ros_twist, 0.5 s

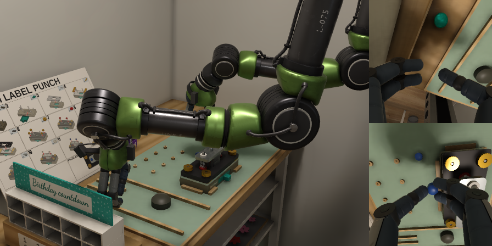R 483 -62 111, 1 0 -100, -100 0 -1, 7, tips 0 -12 145, 12 13 146, -12 12 146. L 448 360 108, 0 0 -100, 34 -94 0, 20, tips 0 19 129, 12 -18 131, -12 -18 131. Base. Camera -110 1019 630, 48 -80 -37, -85 -52 2

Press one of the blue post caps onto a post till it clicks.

right_twist: {linear: {x: -0.096, y: 0.006, z: 0.053}, angular: {x: 0.00, y: 0.00, z: 0.00}}
right_gripper: {position: 0.000}
right_thumb: {thumb_x: 0.000, thumb_y: 0.000, thumb_z: 0.000}
right_index: {index_x: 0.000, index_y: 0.000, index_z: 0.000}
right_middle: {middle_x: 0.000, middle_y: 0.000, middle_z: 0.000}
left_twist: {linear: {x: 0.000, y: 0.000, z: 0.000}, angular: {x: 0.00, y: 0.00, z: 0.00}}
left_gripper: {position: 0.020}
left_thumb: {thumb_x: 0.000, thumb_y: 0.000, thumb_z: 0.000}
left_index: {index_x: 0.000, index_y: 0.000, index_z: 0.000}
left_middle: {middle_x: 0.000, middle_y: 0.000, middle_z: 0.000}
cmd_vel: {linear: {x: 0.000, y: 0.000}, angular: {z: 0.000}}
